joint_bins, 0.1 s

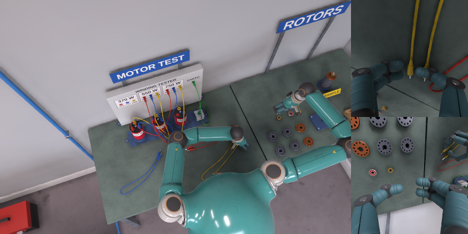R joints 115 121 -86 108 117 -83 -78, 393 -466 192, 9 20 -98, 0 98 20, 23, tips 0 -20 129, 12 19 131, -12 19 130. L joints 111 6 -81 86 -103 73 142, 345 -234 11, 4 -22 -97, 81 58 -10, 22, tips 0 20 129, 12 -19 131, -12 -19 130. Torso joints 394. Base. Camera -91 204 1548, 42 -8 -90, -30 -95 -5

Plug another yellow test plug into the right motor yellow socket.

128 128 128 128 128 128 128 46 128 128 128 128 128 128 128 128 128 127 127 127 127 127 127 128 45 128 128 128 128 128 128 128 128 128 128 128 128 128
